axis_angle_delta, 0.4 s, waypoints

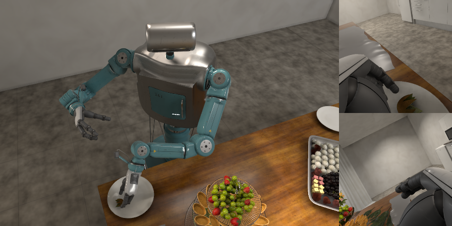R 537 -119 300, -10 97 -23, 96 15 22, 96, tips 15 -12 123, 21 106 124, 4 106 125. L 667 10 42, 31 -35 -88, -82 -57 -6, 30, tips 15 -15 124, 15 -77 125, 6 -43 74. Camera 1093 399 1077, -66 -27 -70, -38 92 0

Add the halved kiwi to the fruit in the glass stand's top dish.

right position: 0.0 0.0 -0.1; rotation: 0.36 -0.69 0.62 0.1
left position: 0.6 -0.4 -1.2; rotation: -0.27 -0.12 0.96 0.6; gripper: 1.9; thumb: 0.0 -0.5 0.0; index: 0.0 0.5 0.0; middle: 0.0 0.0 0.0
